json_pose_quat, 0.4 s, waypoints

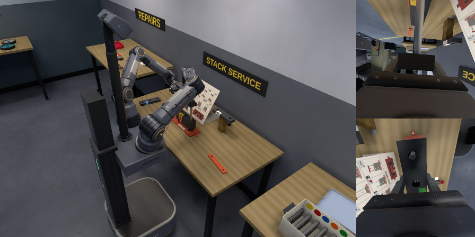R 510 121 970, -1 0 -100, -100 0 1, 54. L 511 158 972, 0 -91 -42, 100 0 0, 76. Base. Camera -383 -1133 1897, 45 68 -58, 84 -55 0
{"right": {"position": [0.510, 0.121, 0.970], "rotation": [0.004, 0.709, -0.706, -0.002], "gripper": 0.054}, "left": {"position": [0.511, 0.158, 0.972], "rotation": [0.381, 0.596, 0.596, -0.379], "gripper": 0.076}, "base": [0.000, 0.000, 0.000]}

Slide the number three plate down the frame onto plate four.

{"right": {"position": [0.510, 0.121, 0.975], "rotation": [0.002, 0.708, -0.706, -0.003], "gripper": 0.045}, "left": {"position": [0.510, 0.152, 0.972], "rotation": [0.381, 0.596, 0.597, -0.379], "gripper": 0.045}}
